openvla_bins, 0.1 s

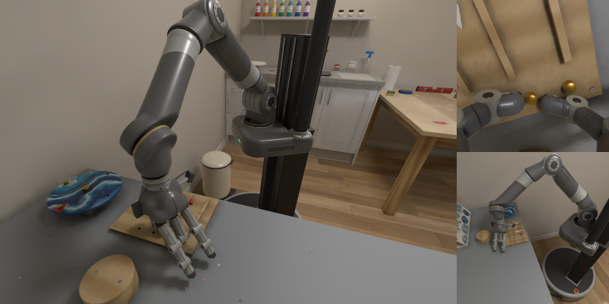R -156 218 549, -1 86 50, 77 33 -55, 17, tips 0 -22 158, 30 125 157, 0 19 160, -30 123 159. Base. Camera 486, 1 -86 -50

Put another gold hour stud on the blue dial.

128 128 128 128 128 128 18 128 132 128 128 128 128 128 124 128 128 128 128 128 128 128
